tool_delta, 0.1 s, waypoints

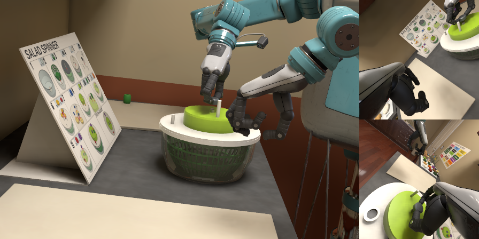R 98 237 1099, 0 100 0, -41 0 -91, 11, tips 18 29 106, 18 64 108, 7 45 62. L 152 226 800, 0 100 0, 97 0 -23, 10, tips 18 -29 107, 18 -65 108, 7 -44 74. Base. Camera 402, 3 25 97, 99 -11 0

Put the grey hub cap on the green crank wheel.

R500500509499500500489t499504498i501494498m500500500 L500500499501500500501t500500500i500500500m500500500 B500500500
